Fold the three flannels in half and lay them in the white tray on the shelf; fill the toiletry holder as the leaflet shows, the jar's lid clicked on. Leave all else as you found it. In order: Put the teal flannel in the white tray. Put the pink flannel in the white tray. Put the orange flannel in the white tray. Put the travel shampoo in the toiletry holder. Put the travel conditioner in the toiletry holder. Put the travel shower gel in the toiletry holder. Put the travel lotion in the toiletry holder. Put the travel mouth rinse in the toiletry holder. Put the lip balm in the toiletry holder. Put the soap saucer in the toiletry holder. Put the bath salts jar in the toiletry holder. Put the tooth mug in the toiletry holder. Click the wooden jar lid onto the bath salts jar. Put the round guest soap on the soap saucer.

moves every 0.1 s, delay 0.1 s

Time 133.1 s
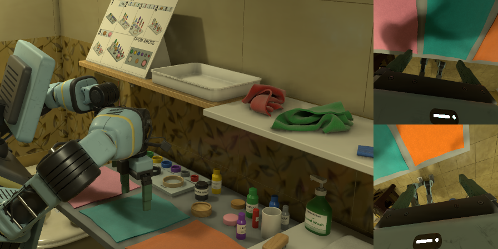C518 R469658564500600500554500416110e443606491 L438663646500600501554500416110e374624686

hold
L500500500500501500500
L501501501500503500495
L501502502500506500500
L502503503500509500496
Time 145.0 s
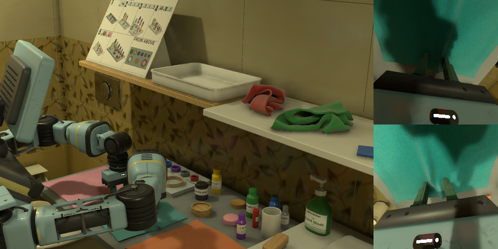C518 R472708623500600500580500560035e471654546 L446708658500600500420500440035e378655694

hold
R501502500500500500493 L500503500500500500493
hold
hold
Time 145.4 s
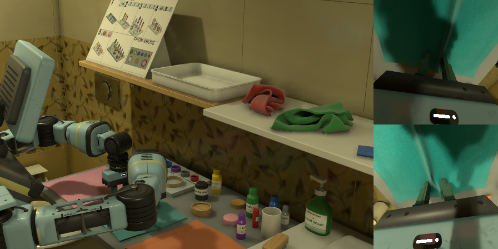C518 R472708623500600500580500560029e471654546 L446708658500600500420500440029e378655694

hold
R500502500500500500493 L500502500500500500492
hold
L500503501
hold
R501502500500500500492 L500503501500500501493
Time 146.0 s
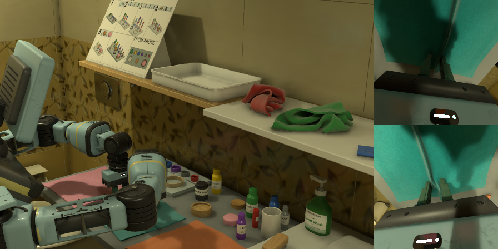C518 R472708623500600500580500560022e471654546 L446708658501600500420500440022e377655694

hold
R500502500
hold
R500502500499500500492 L500503500500500500492
hold
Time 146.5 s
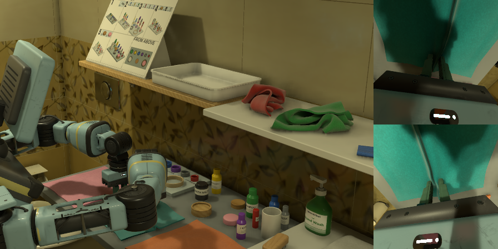C518 R472708623500600501580499560016e471654546 L446708658500600500420500440016e378655694

hold
hold
R501502500500500500495 L500503501500500500495
L500503501500500500495
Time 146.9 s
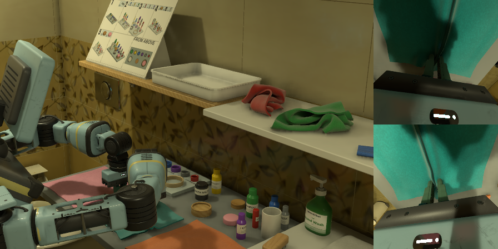C518 R472708623500600500580500560009e471654546 L446708658500600500420500440006e378655694

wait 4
R501501499 L500501501
R501499499 L500498501
R501494499 L500494500
R501489499 L500489500
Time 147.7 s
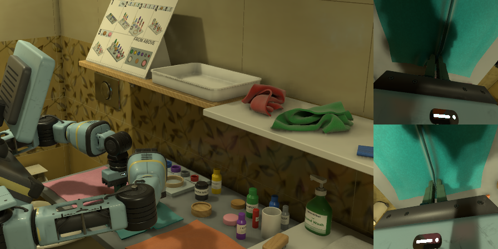C518 R472708623500600501580499560007e471654546 L446708658500600500420500440006e377654694

R500485499 L500485500
R500483499 L499482501
R500479500 L499480501e500485498
R501476500 L500477501e501485497
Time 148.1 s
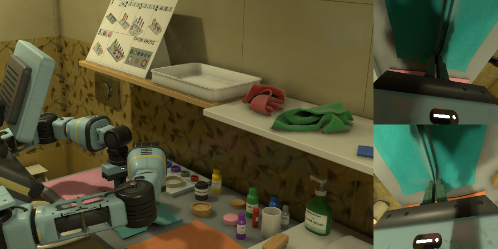C518 R472702623500600500580499560007e470651546 L446702658501600500420500440006e377652694

R501473499 L500473501e501487497
R500471499e497484502 L500471500e502486496
R500470500e496482503 L500469500e500484495
R500469500e495483503 L499469500e500483496
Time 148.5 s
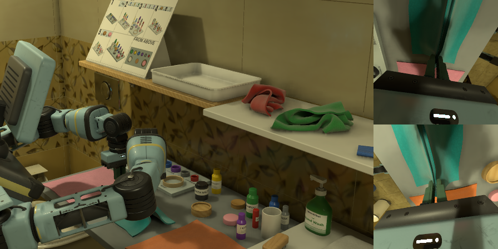C518 R472690623500600500580500560007e469645546 L446690658500600499420500440006e377645693

R499470498 L497470499
R496471496 L496470497
R492473493 L492473494
R488474489 L487474490
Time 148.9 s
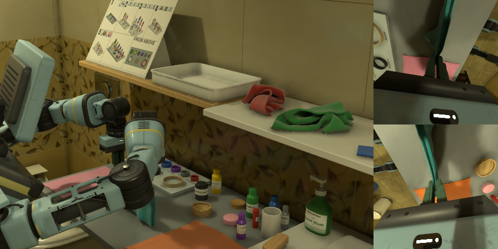C518 R471677622500600501580499560007e468638547 L445677657500600500420500440006e377638691

R485475486 L484476488
R483477485e498486489 L482477486
R484480486499501500500e497486490 L483480487
R486483488 L485483489e495486498
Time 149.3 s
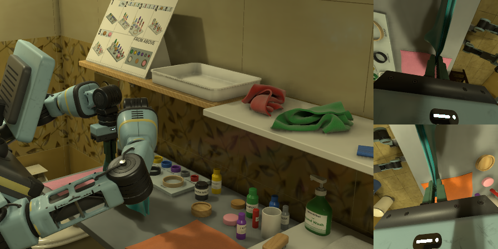C518 R465666617500600501580499560007e467633543 L438666652501600500420500440006e375633691

R490488491 L490488492
R494493494 L494492495
R497498497 L497497498
hold
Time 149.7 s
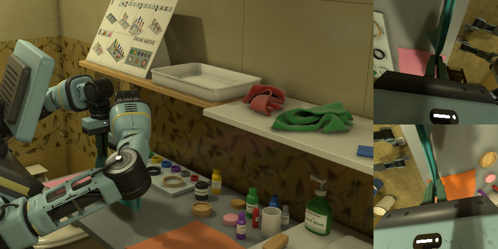C518 R460660613500600500580499560007e466629540 L434660648501600500420500440006e373629690

hold
hold
hold
hold
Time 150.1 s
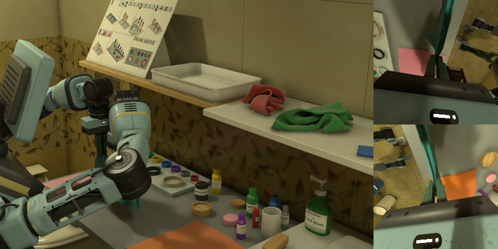C518 R459660613500600500580500560007e466629540 L433659648501600500420500440006e373629690

hold
hold
hold
hold
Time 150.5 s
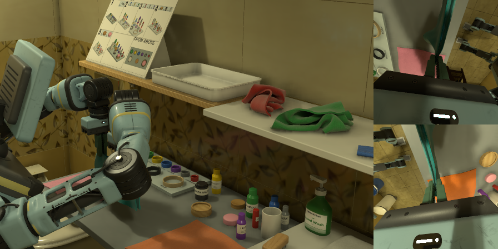C518 R459659613500600500580500560007e466629540 L433659648501600500420500440006e373629690

hold
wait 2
R502499501501500499500 L501499501502500499500
R503497502503500497500 L502497502503500497500
R505494503505500494500 L503494503505500495500
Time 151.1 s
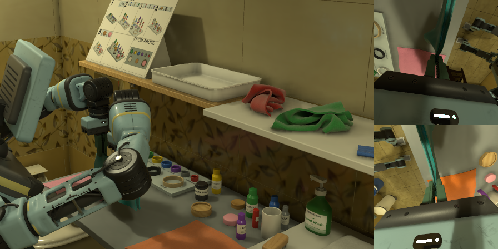C518 R460659613501600501580499560007e466629540 L434659648501600501420501440006e373628690

R507491505506499492500 L505492505507499492500
R508488506508499489500 L507489506508499489500
R509487507509500488500 L508487507509499488500
R509486507510499487500 L508486507510499487500
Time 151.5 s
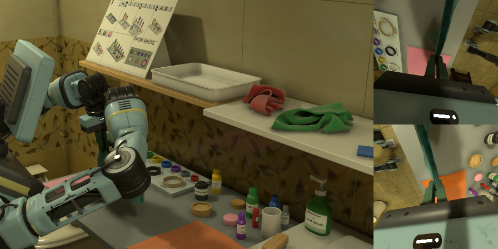C518 R462655615512599510578484560007e466627538 L436655650513599510422516440006e371626690

R510485507510499487500 L508486507510499487490
R510485507510499487500 L508485507510499488500
R509485507510499487500 L508485507510499488500
R508486506509500488500e498494491 L507487506510500489500e492489499
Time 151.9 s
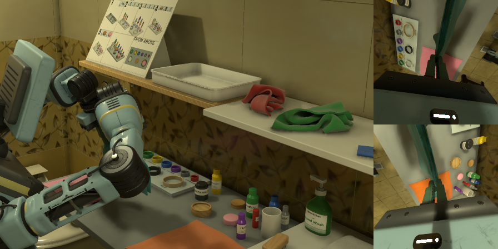C518 R466649618530592524572461557007e465625534 L439649653531592524428539443006e368621690

R507488506508500490500e498494492 L506488505508500490500
R505492504506499493500 L504491504506499493500
R504495502503499496500 L503495503504499495500
R503498501502500498500
